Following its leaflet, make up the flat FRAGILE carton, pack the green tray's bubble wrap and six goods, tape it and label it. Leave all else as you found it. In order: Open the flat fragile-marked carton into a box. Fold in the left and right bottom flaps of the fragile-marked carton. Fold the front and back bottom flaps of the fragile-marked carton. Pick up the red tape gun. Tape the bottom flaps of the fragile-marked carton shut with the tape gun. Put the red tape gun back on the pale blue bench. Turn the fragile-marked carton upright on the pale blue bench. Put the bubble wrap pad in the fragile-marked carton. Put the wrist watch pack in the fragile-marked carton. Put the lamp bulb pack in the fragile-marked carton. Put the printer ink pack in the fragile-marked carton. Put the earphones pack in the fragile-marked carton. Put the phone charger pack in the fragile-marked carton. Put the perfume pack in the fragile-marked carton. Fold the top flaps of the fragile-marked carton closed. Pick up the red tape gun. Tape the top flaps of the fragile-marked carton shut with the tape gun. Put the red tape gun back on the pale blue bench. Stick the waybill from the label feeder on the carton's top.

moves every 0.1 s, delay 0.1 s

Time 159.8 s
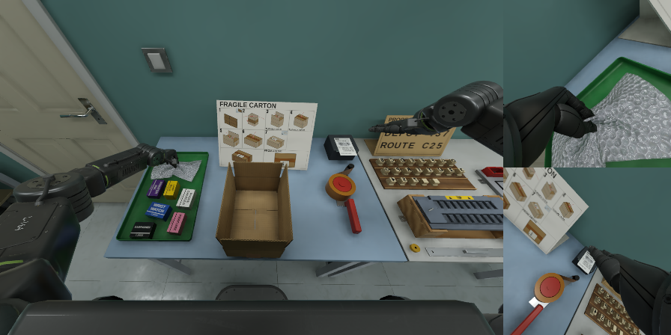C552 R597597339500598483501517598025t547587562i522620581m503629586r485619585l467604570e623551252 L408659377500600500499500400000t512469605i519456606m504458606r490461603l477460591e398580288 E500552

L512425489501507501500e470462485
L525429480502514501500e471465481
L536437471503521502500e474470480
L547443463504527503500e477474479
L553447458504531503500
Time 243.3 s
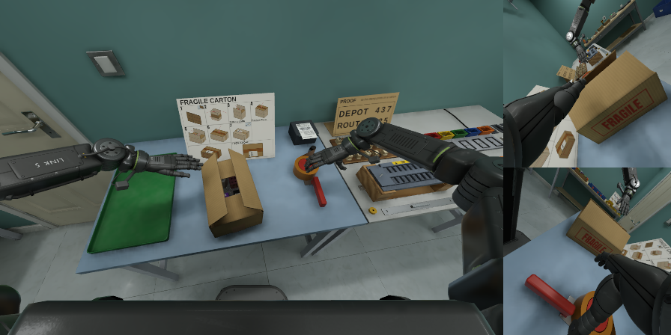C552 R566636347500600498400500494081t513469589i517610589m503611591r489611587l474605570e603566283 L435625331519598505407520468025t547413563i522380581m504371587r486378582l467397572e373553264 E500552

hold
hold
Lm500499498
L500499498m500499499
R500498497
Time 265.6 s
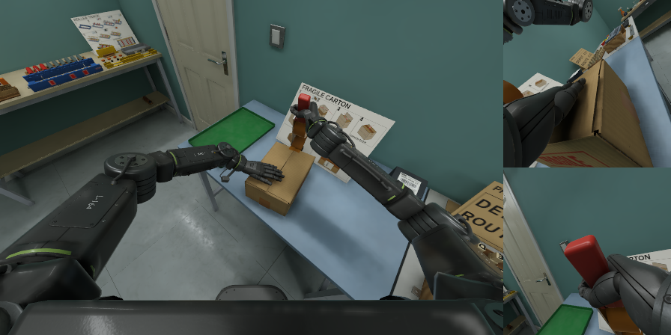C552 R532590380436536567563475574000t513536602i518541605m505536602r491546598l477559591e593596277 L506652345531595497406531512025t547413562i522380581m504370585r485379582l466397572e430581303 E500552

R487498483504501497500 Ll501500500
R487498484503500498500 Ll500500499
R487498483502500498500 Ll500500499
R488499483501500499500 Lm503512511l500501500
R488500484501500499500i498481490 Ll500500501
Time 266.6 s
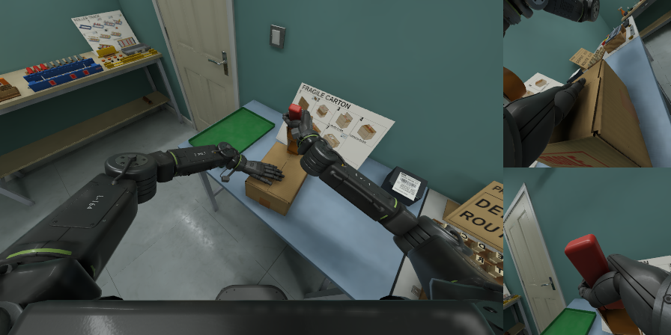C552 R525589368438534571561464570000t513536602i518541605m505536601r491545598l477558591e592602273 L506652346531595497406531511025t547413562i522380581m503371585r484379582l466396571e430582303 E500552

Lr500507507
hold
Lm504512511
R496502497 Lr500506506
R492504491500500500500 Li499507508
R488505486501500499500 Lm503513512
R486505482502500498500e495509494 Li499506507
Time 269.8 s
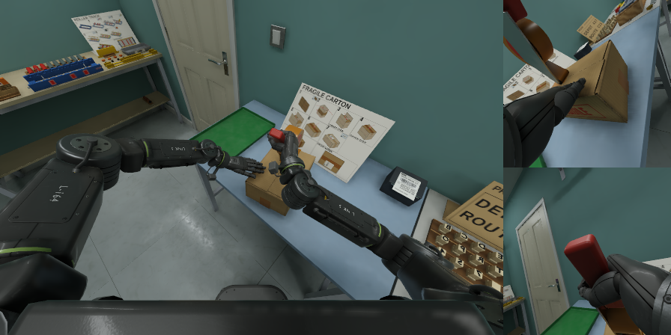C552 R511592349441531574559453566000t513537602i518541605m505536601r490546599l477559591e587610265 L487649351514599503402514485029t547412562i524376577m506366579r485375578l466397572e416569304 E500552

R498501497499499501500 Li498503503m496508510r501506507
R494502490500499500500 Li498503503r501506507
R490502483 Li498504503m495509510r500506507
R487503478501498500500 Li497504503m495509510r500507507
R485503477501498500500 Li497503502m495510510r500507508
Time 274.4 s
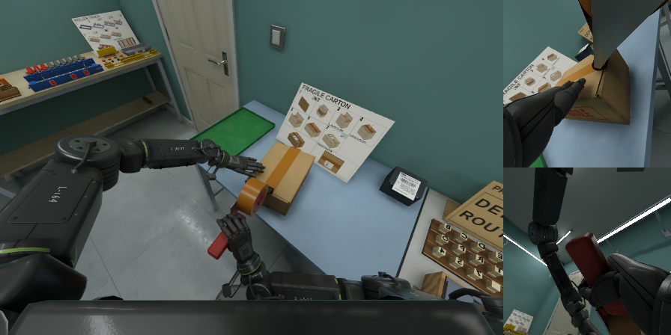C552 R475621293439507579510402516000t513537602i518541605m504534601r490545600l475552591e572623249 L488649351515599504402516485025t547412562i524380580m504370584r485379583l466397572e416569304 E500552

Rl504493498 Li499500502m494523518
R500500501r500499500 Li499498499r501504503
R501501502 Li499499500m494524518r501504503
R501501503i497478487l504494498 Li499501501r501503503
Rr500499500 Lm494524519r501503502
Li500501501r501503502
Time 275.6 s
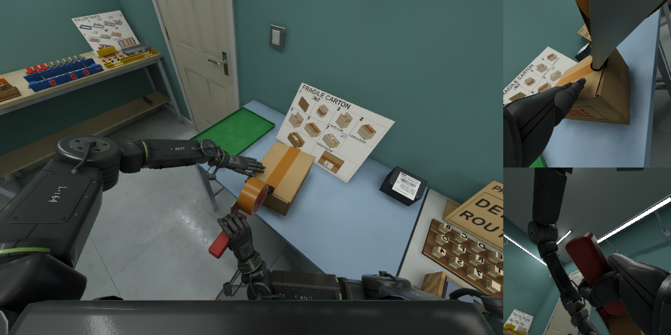C552 R475621294439507579509402516000t513537602i518541605m504534601r490542600l476553591e572623250 L488649351515599504402516485026t547412562i523379580m503370584r485378581l466397572e416569304 E500552

R489513482508501496500r500499500 Lr500501500
R487515479509501496500r500499500l504495499e484507488 Lm494527521r500499500
R490512483507501497500r500499500e487506487 Li500503504m495528522r500498500
R494507489r500499500l503495499e492504490 Li500504504
Rt503530482i496475484r500499500l499503501e497502496 Li500504504m495529522r500502503
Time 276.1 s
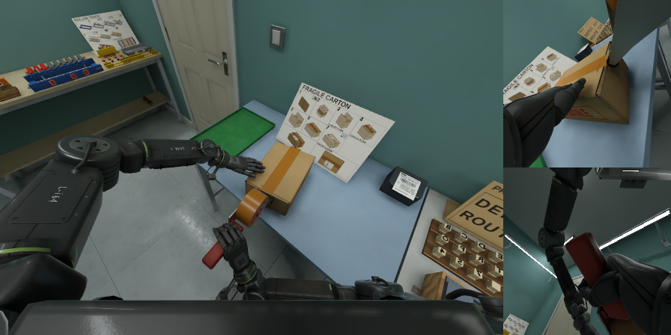C552 R472625288440502580506400507000t513536602i518541605m504534601r490541600l478549590e568625246 L488649351515599504402516486026t547412562i522378580m503369584r485377579l466397572e416569304 E500552

Rr500499500l498503501 Li500503503r500502503
Rr500498500 Li500502502
R499500501 Lm495529522
R499500501501500498500
R498506500503498494500r500498499
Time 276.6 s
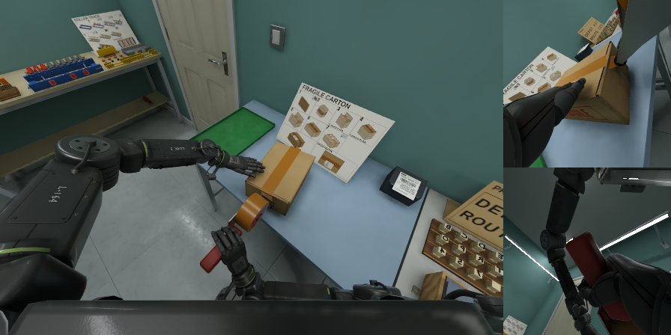C552 R471626287441501580506400506000t513537602i518540605m504534601r490539600l477550591e567626245 L488649351515599504402516485026t547412562i522379581m503370584r485377581l466397572e416569304 E500552

R497514498506495488500
R497518498507493485500 Li500503503
R499518500507493485500 Lr499501501
R501513504505494489500
R504508507 Li500503503
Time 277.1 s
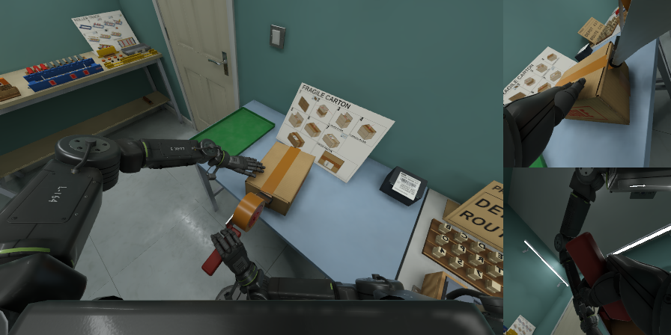C552 R470631286436504577494400500000t513537602i518540605m504534601r490537599l477550591e569624248 L488649351515599504402516485025t547412562i522379581m503370584r485378581l466397572e416569304 E500552

R504503508502498496500 Li500503504r500501501
R503500507 Lr500502501
Lm496529521
R502499505
Li501503503r500502502
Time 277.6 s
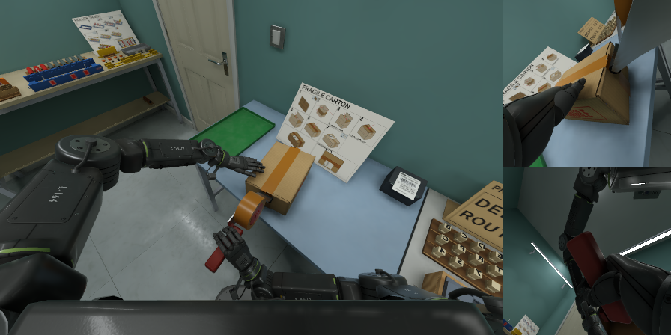C552 R472633288434505575489401498000t514536602i518541605m504534601r490537599l477550591e571623251 L488648351515599504402516485025t547412562i522379581m503370584r485379581l466397572e416569304 E500552

Lr500501501
Lr500501501
Ri496474483
hold
R500504502503499497500 Lm497529521r500501502
R499509500505498496500
R498513500507497495500
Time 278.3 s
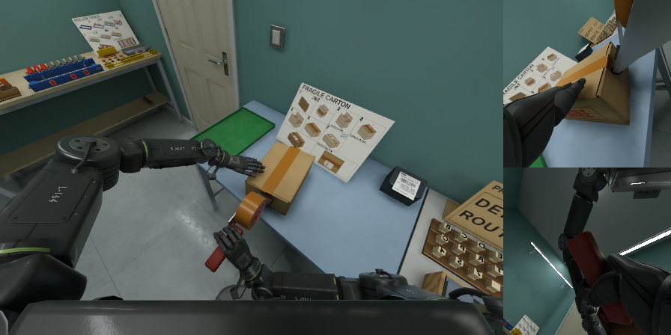C552 R472633288434505575489401497000t514536602i518541605m504534601r490537599l477550591e571623251 L488648351515599504402516485025t547412562i522380581m503370585r485379582l466397572e416569304 E500552

R498515500507497495500
R499516501 Lr500501501
R499516501503498497500
R500517502
R500517503 Lr500501502
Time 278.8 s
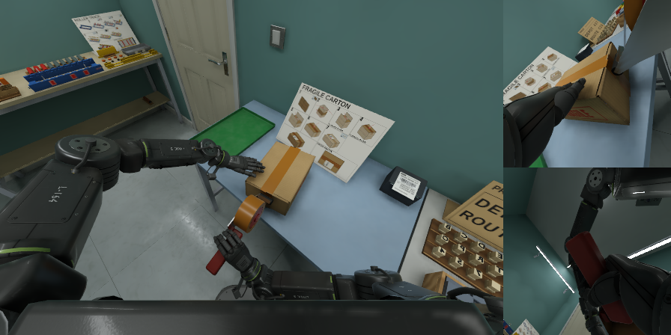C552 R471638287432504574485401491000t513536602i518541605m504534601r490537599l477550591e569623253 L488648351515599504402516485025t547412562i522380581m503370585r485379582l466397572e416569304 E500552

R501513503
Lr500501501
Li500502502m497529521r500501502
hold
Lr500500501
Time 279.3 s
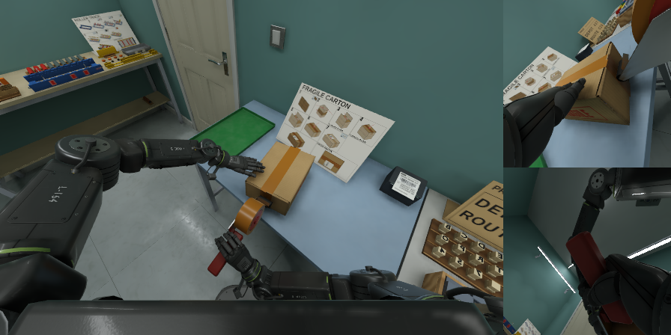C552 R471643287432504573485402491000t513536602i518541605m504534601r490537599l477550591e567624253 L488648351515599504402516485025t547412562i522380581m503370585r485378582l466397572e416569304 E500552

hold
R500500503
R498491499500498500500
R494478495498497502500
R495455496493497505500
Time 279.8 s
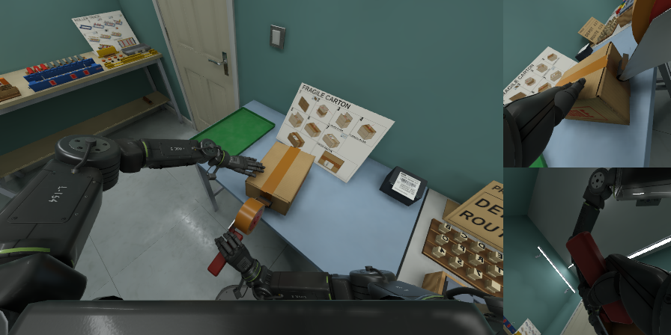C552 R471643287432504573485402491000t513536602i518541605m504534601r490537599l477550591e567624253 L488648351515599504402516485025t547412562i522380581m503370585r485378582l466397572e416569304 E500552

R499434501487498508500e524494494
R505421508483499510500e528493491 Lr500500499
R509415513481500510500 L498509499r500501500
R514422518480502506500 L498496500r500500499
R517434523480504501500 L497478501i500502503r500499498
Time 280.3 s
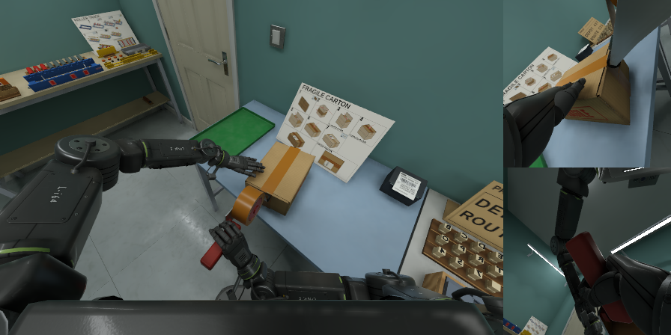C552 R471619288430509571496401510000t513536602i518540605m504534601r490537599l477550591e575622250 L488648351516599504402516485025t547412562i523380581m504371585r486379583l466397572e416569304 E500552

R523452530479507493500 L488462510497504506500i500501502r500499498
R527469534478509485500e513496486 L476452520497510507500i500499499m498526515r499498497
R532487539477511477500e514491504 L464449531497516506500i500499498m500514507
R536504544476511470500e516485528 L456450539497520506500m502485492
R538517548475512464500e516479547 L462461533497517504500m503476485
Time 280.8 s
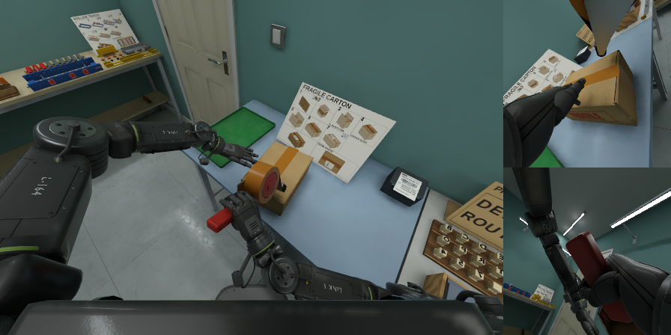C552 R481602300440538570490409541000t513536602i518540605m504534601r490537599l477550591e582620243 L482635356510600501401510493009t547413562i523381583m501401606r485380585l466397572e415559304 E500552

R540524551474511461500e513475558 L475476520i500499499
R544526546475509460500e514470556 L489489508499505501500m501490492
R549525538477506462500e519466547 Lm500493493
R556522526480502467500e531460532 Lm500494494
R563520516482498472500e543454515
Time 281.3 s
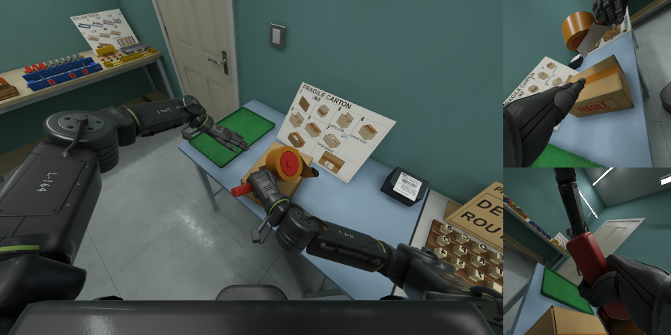C552 R498612319478581555461441571000t513537602i518540605m504534601r490537599l478551591e589610261 L472626364506600497400506508023t547412562i523379581m503375590r485380585l466397572e420558305 E500552

R571518504485493478500t504530482l498499500e558445495
R578516493488488482500e567434475
R584515484490485486500e569422459 L500499498
R586514479490483488500t505530482
R587513476490482490500t504530482l499499500
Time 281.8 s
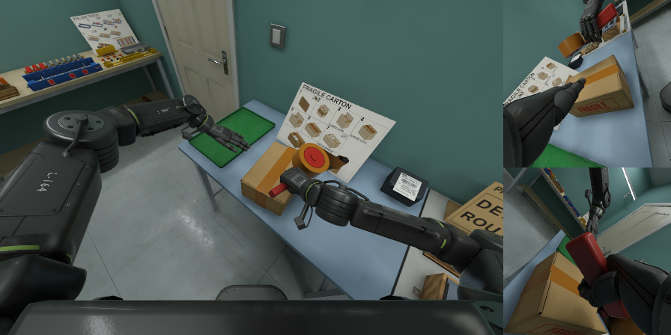C552 R527621321500593536440471574000t513537602i518540604m504534601r490538599l478551591e611588258 L472626364506600497400506508025t547412562i523379581m503371585r485380585l466397572e420558305 E500552

R587513475490481491500r501498500l499498500
R586512476491482492500t505530482
R584511478492483492500r501497499
R583511480492483492500
R583513481492482491500r500496498
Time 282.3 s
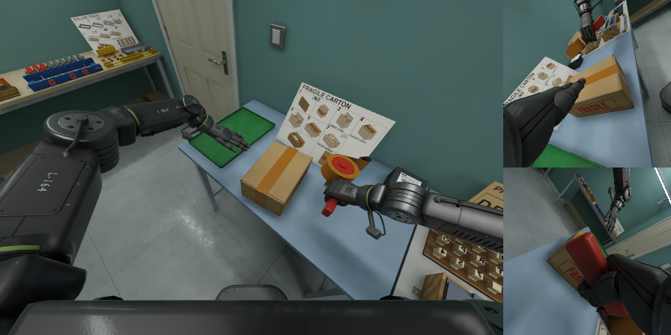C552 R561628311504598521419491558000t513537602i518540604m504534601r490539601l478551591e625556239 L471626364506600497400506508025t547412562i523379581m503371585r485380585l466397572e420558306 E500552

R583515481491481491500l500497500
R583517481489479491500r501496498
R571515482490481493500r501495498
R547510487493486495500l500496499
hold
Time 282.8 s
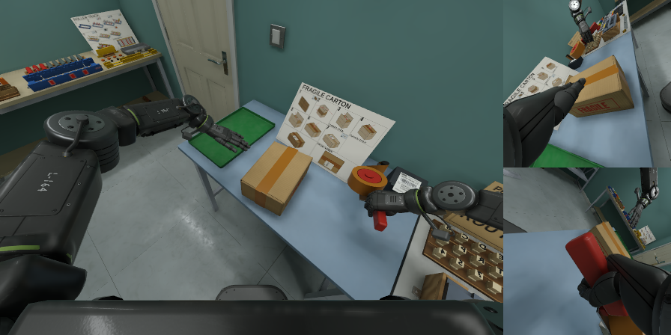C552 R594634303511599509407508536000t513537602i518540604m504534601r490538601l478551592e625548233 L471626364506600497400506508025t547412562i523379581m503371585r485380585l466397572e420558306 E500552

Rr502494497
hold
hold
Rr501495497
R499499499502500500500i496476484 B501503497
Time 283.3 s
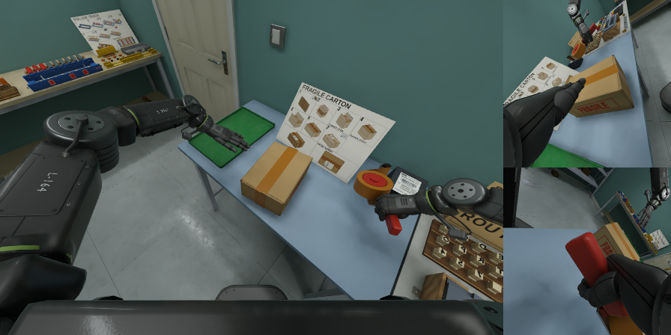C552 R600636301513599506405511529000t513537602i518540604m504534601r491538600l478551592e625549233 L471626364506600497400506508025t547412562i523379581m503371585r485380585l466397572e420558306 E500552

Rr500496497 B506511488
R498498499 B514523474
B522535461
B527544452
B530548447
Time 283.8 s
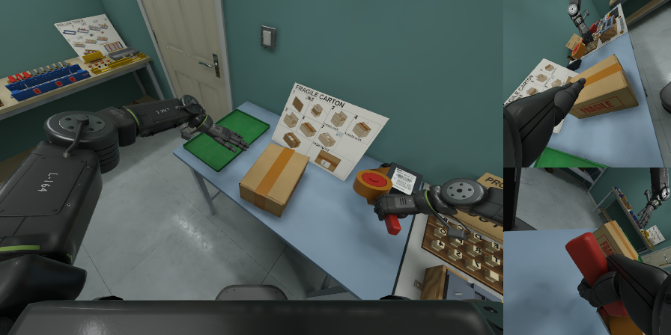C552 R599637302512599506405510529000t513537602i518540604m504534601r491537600l478551592e621549234 L470625365505600497400506508025t547412562i523379581m503371585r485380585l466397572e417559310 E500552

R498497500502500500500i496476485 B531549445
B529546448
R503499498 B525540455
B519530466
B511519479
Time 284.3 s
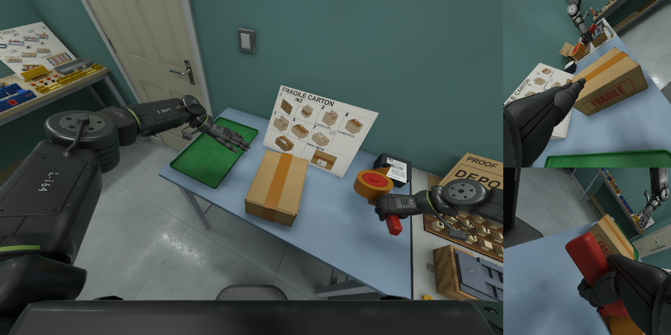C552 R601636301513599506405511529000t513537602i518540605m504534601r490537600l478551592e626549233 L472626364506600497401506508025t547412562i523379581m503371585r485380585l466397572e421558305 E500552

hold
hold
hold
hold
Rl500496499
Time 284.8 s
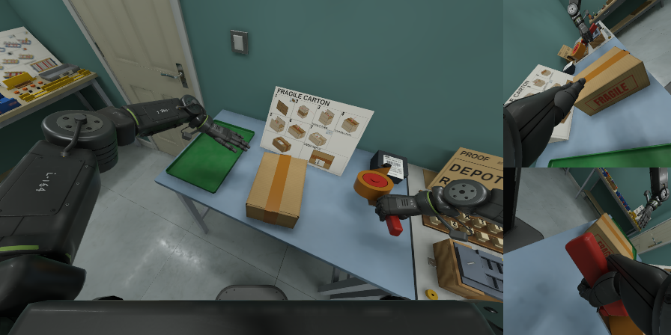C552 R600636301513599507405510529000t513537602i518540605m504534601r490537600l478551592e625548234 L471625364506600497400506508025t547412562i523379581m503371585r485380585l466397572e419558306 E500552

Rr501496497
hold
hold
Ri496476485r500498498
hold
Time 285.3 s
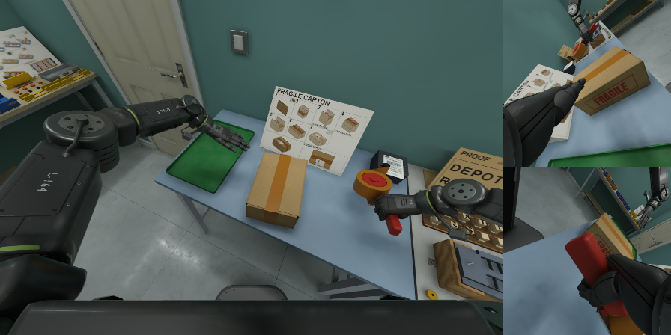C552 R600636301513599506405510529000t513537602i518540605m504534601r491537599l478551592e625549233 L471626364506600497400506508025t547412562i523379581m503371585r485380585l466397572e420558305 E500552

Rt506530482
Rr500498499
Rr500499499
R499498499
R509515500504496502500
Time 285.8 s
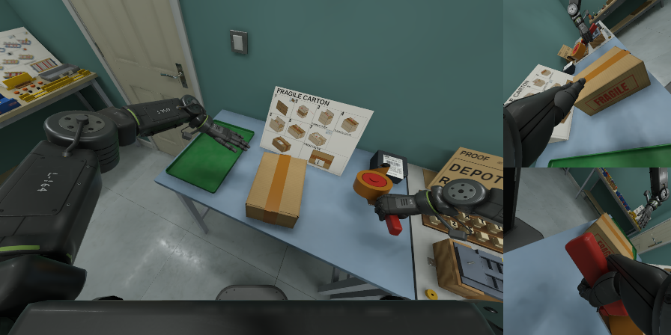C552 R600636302513599506405510529000t513537602i518540605m504534601r491538598l478551592e625549233 L471626364506600497400506508025t547412562i523379581m503371585r485380585l466397572e420558306 E500552

R521538502508490505500
R529554504511487507500
R530558505512487507500
R524551504510489505500r500499500
R515541501507493503500
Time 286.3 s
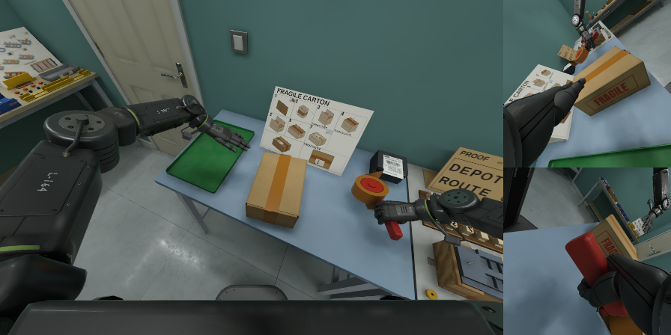C552 R608650303504599515402501519000t513537602i518540605m504534601r491538598l478551592e625558239 L471626364506600497400506508025t547412562i523379581m503371585r485380585l466397572e420558306 E500552

R507531500
R502526499502498500500t505528484i497479487
R500518499501499500500t502513494i498490495m500499499l500498499
R499510499t500499500i500501500m500501500r500501500l500501500
Rl500501500
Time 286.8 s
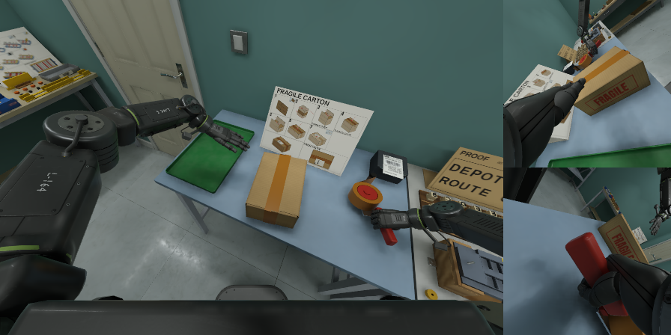C552 R612664304500598519401497512000t513536602i518540605m504534601r491538599l478551592e622570245 L471626364506600497400506508025t547412562i523379581m503371585r485380585l466397572e420558306 E500552

Rt500499500i500501500m500503501r500502500l500502500
Rt500498500i500501499r500502500l500502500
Rt499496500i500503499m500505500r500504500l500503500
Rt499486502i501512500m500514503r500513502l499508500
R499499499t498476502i500516501m500523505r499516502l499511500
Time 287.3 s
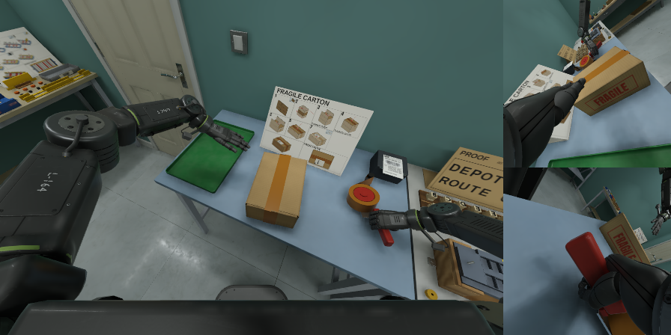C552 R612666304500598520401497512000t514535602i519545605m504535600r491542599l478555592e622571245 L471626364506600497400506508025t547412562i523379581m503371585r485380585l466397572e420558306 E500552

Rt499474501i499519501m500522504r499520502l499515500
Ri499512500m499514501r499516501l499509500
Rt500495500m499511500r500509501l500503500
R499498499t500503501r500503500l500499500
R499484499t500506501m500503501
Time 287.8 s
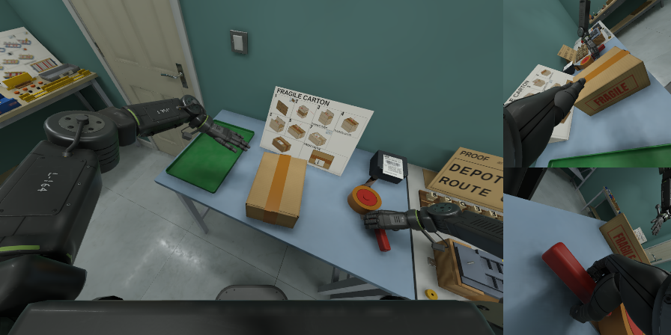C552 R612666304500598520401497512046t513506604i518566605m503563605r490567602l477570592e622571245 L471626364506600497400506508025t547412562i523379581m503371585r485380585l466397572e420558306 E500552

R499464499t500504500
R499447499
R499439498
R499450498
R499468498
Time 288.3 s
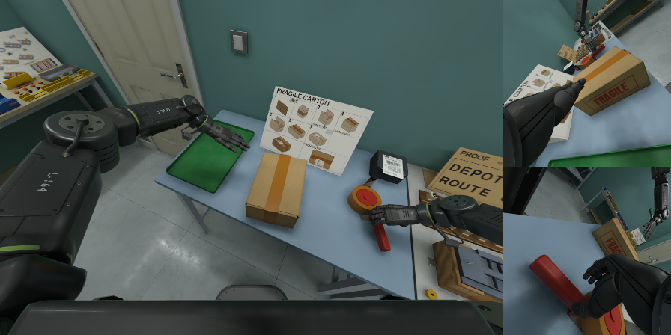C552 R612653304500598520401498512042t513512604i518566605m503566606r490567602l477569592e624561240 L471626364506600497400506508025t547412562i523379581m503371585r485380585l466397572e420558306 E500552

hold
hold
R499498500
hold
Rt500501500i500499500m500498499r500499500
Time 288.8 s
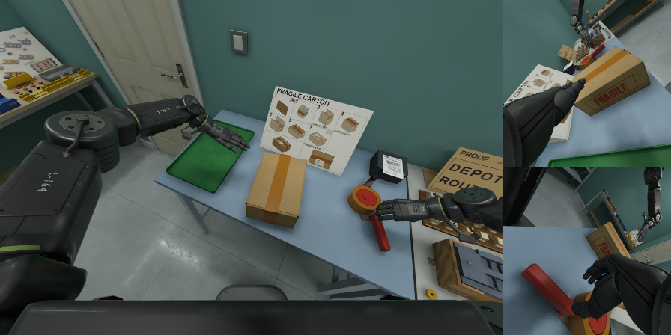C552 R612645304500598520401497512042t513512604i518566605m503566606r490567602l477569592e625556238 L471626364506600497400506508025t547412562i523379581m503371585r485380585l466397572e420558306 E500552

R504497507503494492500t500505500i500495500m500495499r500495500l500496500
R512493518506484482500m500495500
R518490527509476474500t500505500r500495500l500496500
R522489532511472469500t500506500i499497500m500499500l500497500
R524490534512471467500t500499500i499500500r500499500l500501500
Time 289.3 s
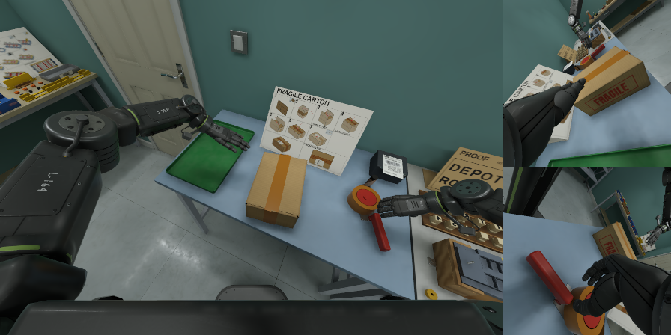C552 R615644309511596526401511499032t513516604i518562605m503561605r490562602l477565592e625557240 L471626365506600497400506508025t547412562i523379581m503371585r485380585l466397572e420558306 E500552

R525491534513470467500t500504500i500497500m500498500r500498500l500497500
R525494534512470466500t501513497i500492499m500495499
R525496534513470466500t500502500i500498500m500498500l500499500
R525499535513470466500l500499500
R526501534513470466500
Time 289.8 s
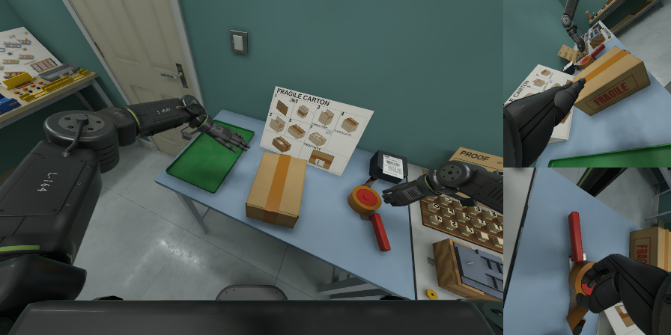C552 R626641323535579550423555467018t513526603i517555605m503558605r490559602l477562592e624561244 L471626364506600497400506508025t547412562i523379581m503371585r485380585l466397572e420558306 E500552

R526503534512470466500
R526504533512470466500
R520504526510476473500
R511502515506485483500
hold
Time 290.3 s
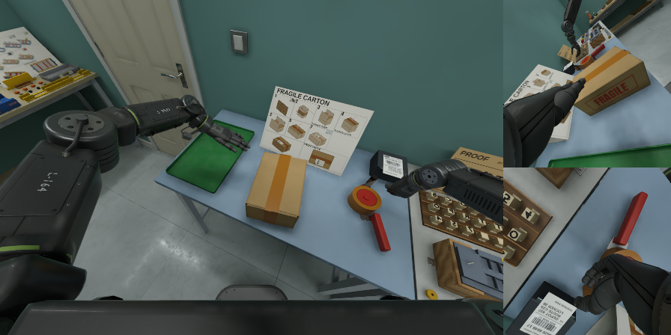C552 R637641338539552576471586457025t513521604i517558605m503558605r490559602l477561592e622566249 L471626364506600497400506508025t547412562i523379581m503371585r485380585l466397572e420558306 E500552

R501500501501497497500
hold
R499499499
R499500499
R505512508e494509513
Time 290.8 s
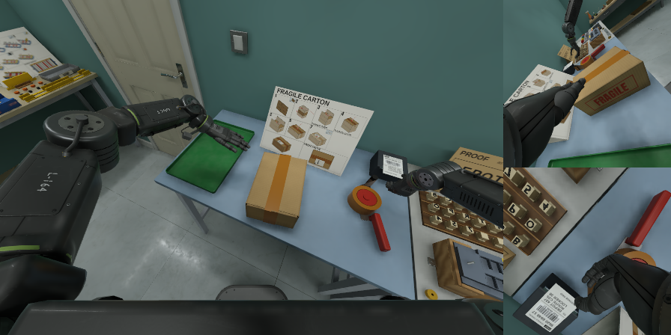C552 R638641340537547580480588457025t513521604i517558605m503558605r490559602l477561592e622567249 L471626364506600497400506508025t547412562i523379581m503371585r485380585l466397572e420558306 E500552

R513530520
R517533527
R515525527
R512512524
R509503520
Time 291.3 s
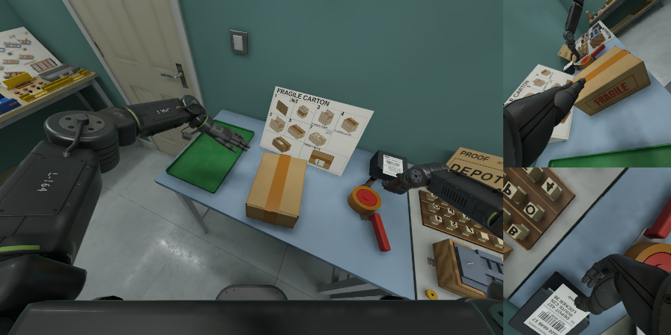C552 R643651348537547580480588457025t513521604i517558605m503558605r490559602l477561592e617575258 L471626364506600497400506508025t547412562i523379581m503371585r485380585l466397572e420558306 E500552

R506499514
R503499508t500501500i500499500m500499500r500499500l500499500
Rt500505500i500495500m500495500r500496500l500495500
Rr500496500
Rt500504500i500495500m500495500r500495500l500495500
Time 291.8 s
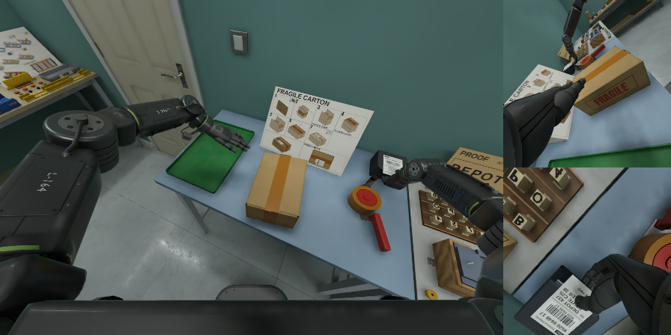C552 R646652353537547580480588457022t513522604i517556605m503557605r490558602l477559592e613578265 L471626364506600497400506508025t547412562i523379581m503371585r485380585l466397572e420558306 E500552

Rt500504500i500495500m500495500r500495500l500494500
Rt500504500i500495500m500495500r500496500l500494500
Rt500504500i500495500m500495500r500495500l500494500
Rt500504500i500495500m500495500r500495500l500494500
Rt500504500i500495500m500495500r500495500l500494500
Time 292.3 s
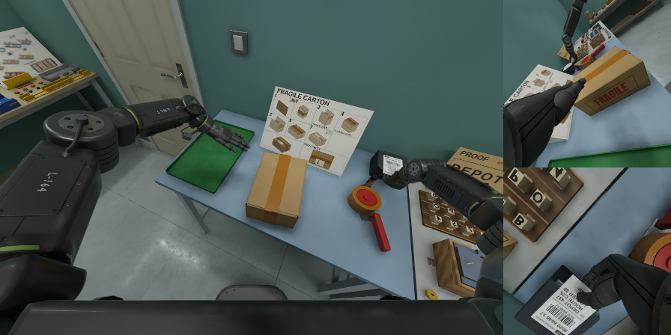C552 R646652353537547580480588457007t513529604i517548605m503549605r490550602l476550592e613578265 L471626364506600497400506508025t547412562i523379581m503371585r485380585l466397572e420558306 E500552

Rt500504500i500495500m500495500r500495500
Rt500504500r500495500
R498493497t500504499i500497499m500499500r500493500l501495499
R497487495t501511496i500494497m500499499
R496479491t502517492i499492496m500497497
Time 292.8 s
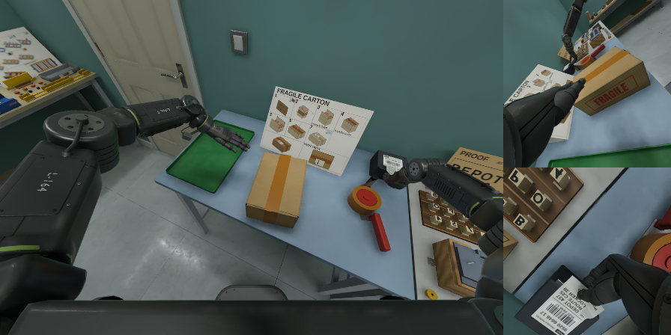C552 R646651353537547580480588457000t513532605i517543606m503543606r489542603l476543592e613578265 L471626364506600497400506508025t547412562i523379581m503371585r485380585l466397572e420558306 E500552

R494473487t502517492i499492496m500496497r501497499l500499500
R492466483t501516493i499490496m500495497
R491463483m501495498r500498499
R491461482
R491461483m501496499
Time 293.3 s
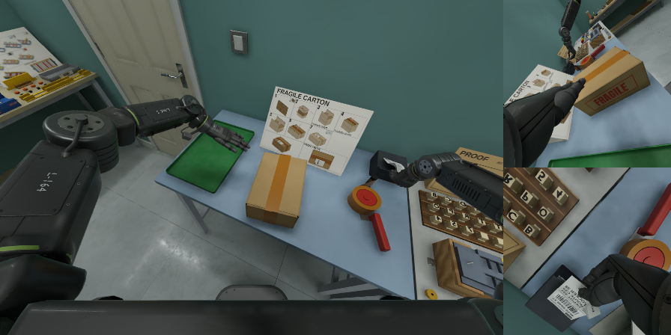C552 R644640348537547580480588457000t513535604i517543605m504542604r490539602l477540592e618571258 L471626364506600497400506508025t547412562i523379581m503371585r485380585l466397572e420558306 E500552

R493469486
R495480491
hold
hold
hold
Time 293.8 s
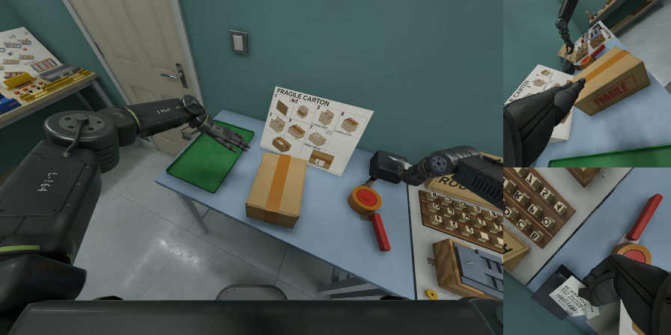C552 R642630344537547580480588457000t513535604i517543605m504542605r489539602l477540592e622564251 L471626364506600497400506508025t547412562i523379581m503371585r485380585l466397572e420558306 E500552

hold
hold
R499498498
R491497497
R466492492500498500500m500496498r501498499
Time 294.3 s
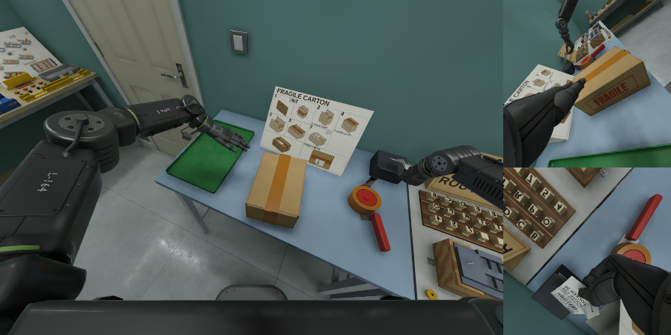C552 R642630344537547580480588457000t513535604i517543605m504542605r489539602l477540592e622564250 L471626364506600497400506508025t547412562i523379581m503371585r485380585l466397572e420558306 E500552

R441486488499497499500
R422482484498497499500
R413480482498497499500
R410480482498497499500
R410481483498496499500
